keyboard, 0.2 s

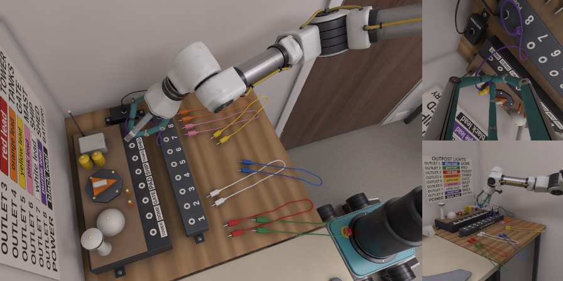R -176 690 423, -57 82 -6, 47 26 -84, 4, tips 0 -9 199, 2 1 198, -11 6 199. Base. Camera 802, 4 86 51, 100 -5 0

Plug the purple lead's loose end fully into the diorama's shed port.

> f10 x4 thumb 1 -2 1 middle -2 4 2
